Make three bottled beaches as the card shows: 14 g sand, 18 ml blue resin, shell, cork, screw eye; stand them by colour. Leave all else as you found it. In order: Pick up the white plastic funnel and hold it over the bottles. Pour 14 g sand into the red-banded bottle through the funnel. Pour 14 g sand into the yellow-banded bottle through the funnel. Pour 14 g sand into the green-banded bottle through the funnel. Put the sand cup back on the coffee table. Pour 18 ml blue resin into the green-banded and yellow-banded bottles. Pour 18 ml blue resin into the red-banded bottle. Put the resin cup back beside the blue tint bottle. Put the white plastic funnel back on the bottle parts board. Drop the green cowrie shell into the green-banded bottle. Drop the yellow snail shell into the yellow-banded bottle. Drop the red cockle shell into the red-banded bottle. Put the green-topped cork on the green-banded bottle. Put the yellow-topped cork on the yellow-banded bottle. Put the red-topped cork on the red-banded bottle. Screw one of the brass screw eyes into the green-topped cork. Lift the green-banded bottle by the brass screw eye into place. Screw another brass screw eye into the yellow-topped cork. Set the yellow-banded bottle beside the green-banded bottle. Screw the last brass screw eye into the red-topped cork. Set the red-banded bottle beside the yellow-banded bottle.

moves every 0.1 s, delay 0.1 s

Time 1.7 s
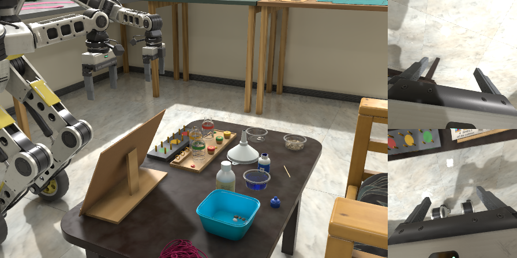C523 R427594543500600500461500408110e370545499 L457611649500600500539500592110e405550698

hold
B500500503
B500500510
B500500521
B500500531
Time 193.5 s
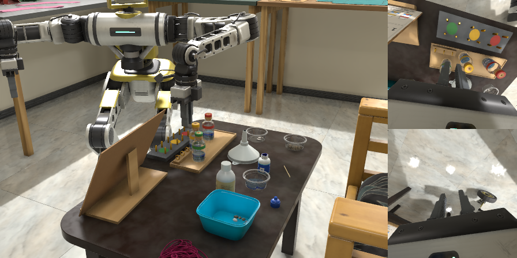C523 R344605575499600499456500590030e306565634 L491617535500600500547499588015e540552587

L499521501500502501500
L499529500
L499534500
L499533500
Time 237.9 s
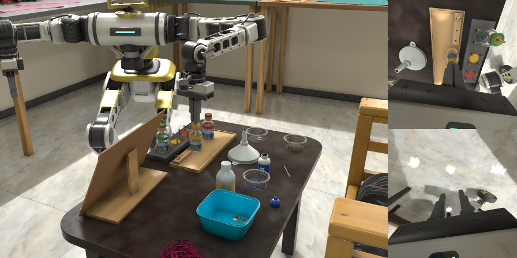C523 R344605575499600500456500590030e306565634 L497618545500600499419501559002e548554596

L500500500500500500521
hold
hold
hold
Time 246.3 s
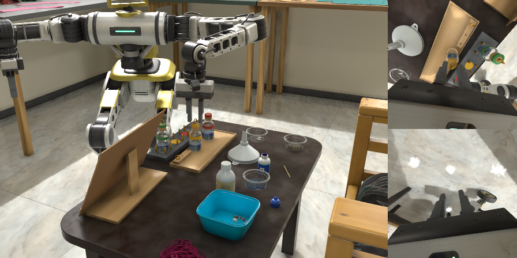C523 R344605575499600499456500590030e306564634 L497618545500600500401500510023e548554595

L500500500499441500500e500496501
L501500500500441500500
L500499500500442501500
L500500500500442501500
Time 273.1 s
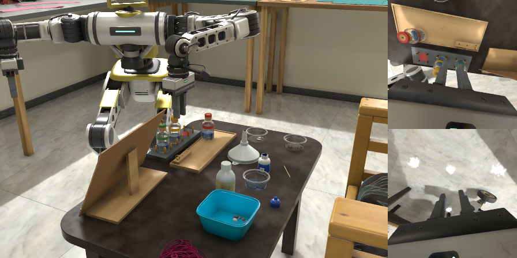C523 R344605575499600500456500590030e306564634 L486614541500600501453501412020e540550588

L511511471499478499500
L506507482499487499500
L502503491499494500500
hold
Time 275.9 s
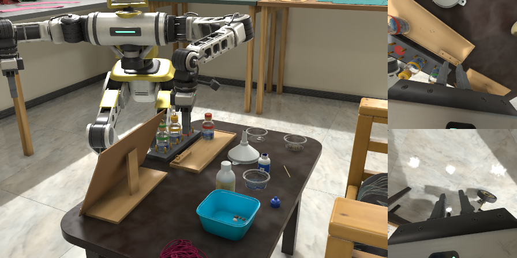C523 R344605575499600500456500590030e306565634 L491619527500600500487500401019e535552583

hold
hold
hold
hold
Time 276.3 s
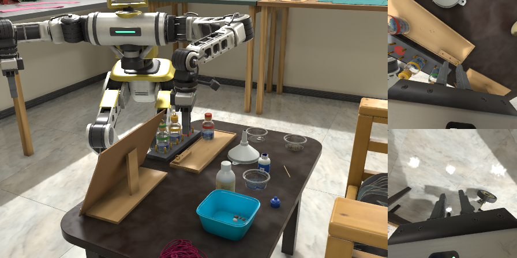C523 R344605575499600500456500590030e306565634 L491619527500600500487500401019e535552583

hold
hold
hold
hold
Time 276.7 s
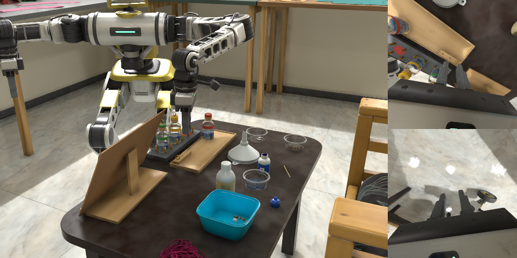C523 R344605575499600500456500590030e306565634 L491619527500600500487500401019e535552583

L499506499
L498513497
L495521494
L492527492
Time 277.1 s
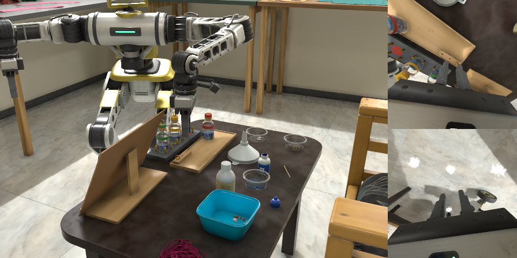C523 R344605575499600500456500590030e306565634 L490622526500600500487500401019e534554582

L489527491
L488523492
L490519494499500500500
L493517497
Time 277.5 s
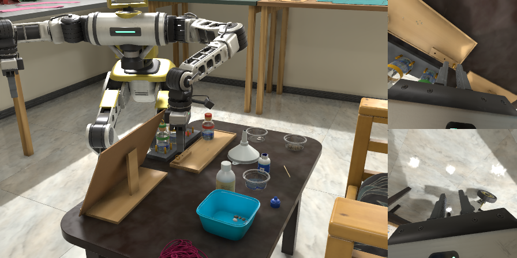C523 R344605575499600499456500590030e306565634 L486633523500600501487501401019e528559578

L497512498e496503497
L499507499e498499499
L500503499
L500501500
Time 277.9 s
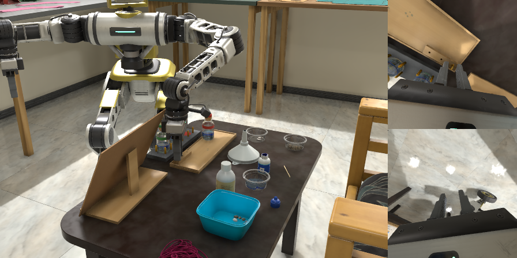C523 R344605575499600499456500590030e306564634 L484639522500600500487500401019e526561576

hold
L500499500500500500481
hold
L500500500
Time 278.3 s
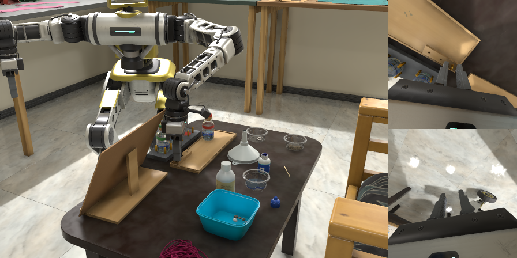C523 R344605575499600500456500590030e306564634 L484639522500600500487500401015e525561576

hold
hold
hold
hold
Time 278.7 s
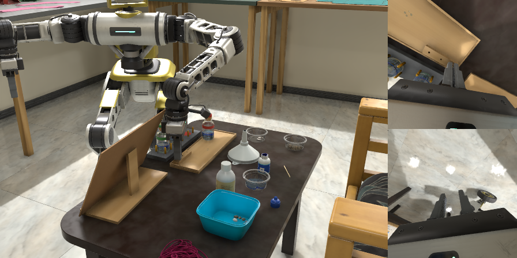C523 R344605575499600500456500590030e306564634 L484639522500600500487500401002e525561576

hold
hold
hold
hold
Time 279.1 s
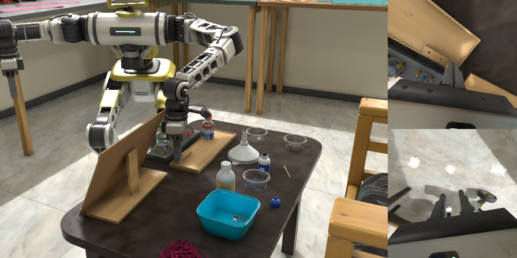C523 R344605575499600500456500590030e306564634 L484639522500600500487500401002e525561576

hold
hold
hold
hold
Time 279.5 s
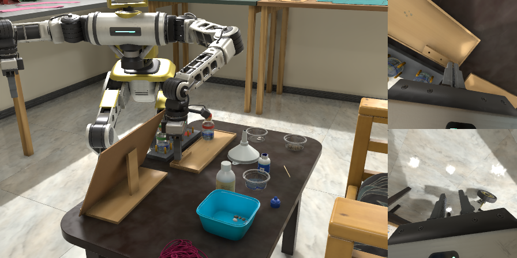C523 R344605575499600499456500590030e306564634 L484639522500600500487500401002e525561576

hold
hold
hold
hold
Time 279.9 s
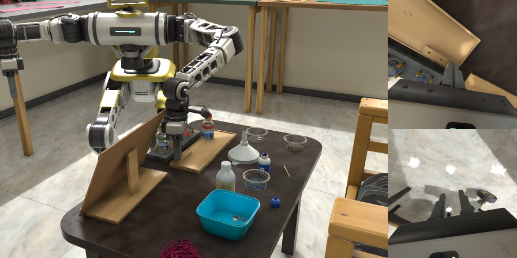C523 R344605575499600500456500590030e306564634 L484639522500600500487500401002e525561576

hold
hold
hold
hold
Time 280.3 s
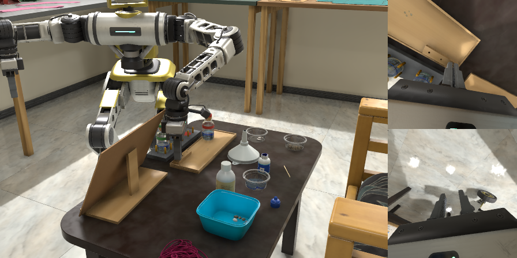C523 R344605575499600500456500590030e306564634 L484639522500600500487500401002e525561576

hold
hold
hold
hold
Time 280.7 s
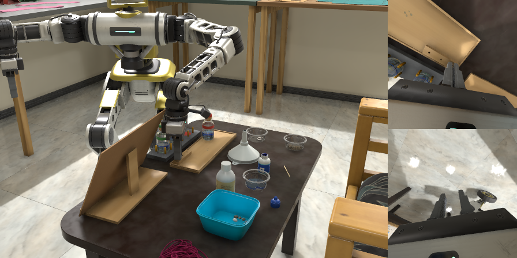C523 R344605575499600500456500590030e306564634 L484639522500600500487500401002e525561576

hold
hold
hold
hold
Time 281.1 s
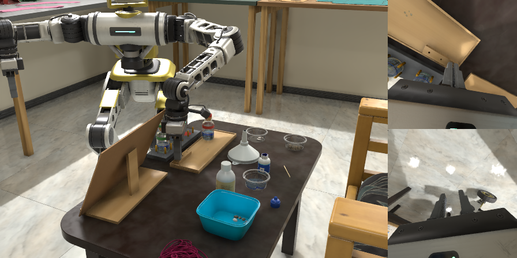C523 R344605575499600500456500590030e306564634 L484639522500600500487500401002e525561576

hold
hold
hold
hold
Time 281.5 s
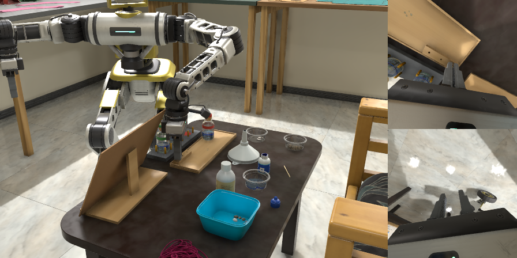C523 R344605575499600500456500590030e306564634 L484639522500600500487500401002e525561576

L500497500
L501492501
L506485504
L512479508
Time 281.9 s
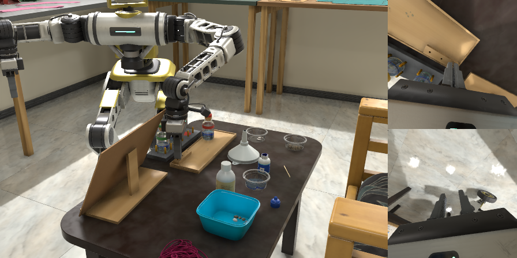C523 R344605575499600500456500590030e306564634 L484637522500600500487500401002e526561576

L518473516
L521468524
L522465530501498500500
L520465533501492500500e529485529
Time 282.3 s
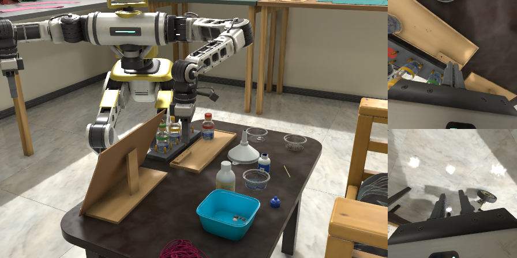C523 R344605575499600500456500590030e306564634 L491626529500600499487499401002e536555583

L515476529501474500500e522487525
L511489522501456500500
L508496518501448500500
L506497516500447500500
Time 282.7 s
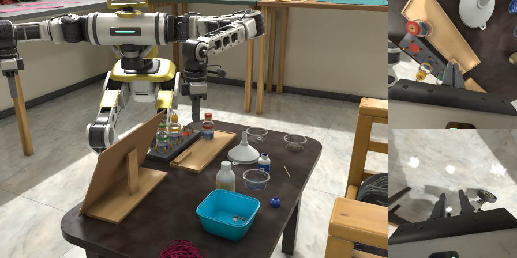C523 R344605575499600500456500590030e306565634 L498615541500600500525500403002e546551594

L506498515500447500500e509500512
L506498514501447501500e508498512
L506498514501447501500e508499512
L506499515500447500500e508502512
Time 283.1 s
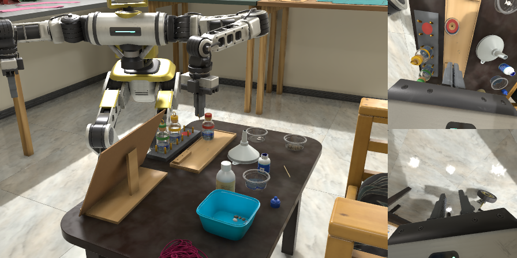C523 R344605575499600499456500590030e306564634 L501614548500600500587500451002e551551600

L506499515500447500500e508501513
L506498515500446500500e508500514
L506498515501446500500
L506498515501447500500
